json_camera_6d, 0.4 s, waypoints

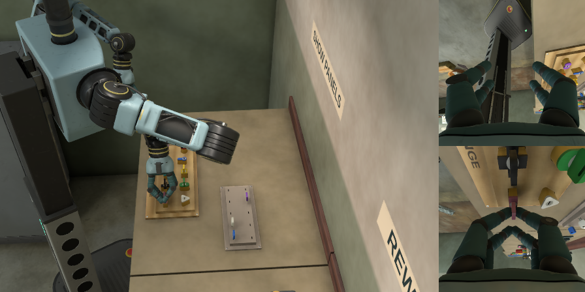R -173 157 1565, 6 96 26, 100 -7 1, 0, tips 19 -5 130, 19 10 130, -19 5 130, -19 -4 130. L -347 -142 1793, -8 95 32, 98 14 -16, 64, tips 18 40 131, 19 -40 131, -19 -40 131, -19 40 131. Base. Camera 1255, -1 -73 -68
{"right": {"position": [-0.173, 0.157, 1.565], "rotation": [-0.029, -0.258, 0.966, 0.998, -0.068, 0.012], "gripper": 0.000, "thumb": [0.019, -0.005, 0.130], "index": [0.019, 0.010, 0.130], "middle": [-0.019, 0.005, 0.130], "ring": [-0.019, -0.004, 0.130]}, "left": {"position": [-0.347, -0.142, 1.793], "rotation": [0.197, -0.294, 0.935, 0.977, 0.141, -0.162], "gripper": 0.064, "thumb": [0.018, 0.040, 0.131], "index": [0.019, -0.040, 0.131], "middle": [-0.019, -0.040, 0.131], "ring": [-0.019, 0.040, 0.131]}, "base": [0.000, 0.000, 0.000]}

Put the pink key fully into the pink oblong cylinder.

{"right": {"position": [-0.173, 0.163, 1.570], "rotation": [-0.030, -0.259, 0.966, 0.998, -0.068, 0.012], "gripper": 0.000, "thumb": [0.019, 0.021, 0.113], "index": [0.019, -0.032, 0.095], "middle": [-0.019, -0.032, 0.096], "ring": [-0.019, 0.034, 0.096]}, "left": {"position": [-0.347, -0.142, 1.793], "rotation": [0.197, -0.294, 0.935, 0.977, 0.142, -0.161], "gripper": 0.065, "thumb": [0.018, 0.040, 0.131], "index": [0.019, -0.040, 0.131], "middle": [-0.019, -0.040, 0.132], "ring": [-0.019, 0.041, 0.131]}, "base": [0.000, 0.000, 0.000]}
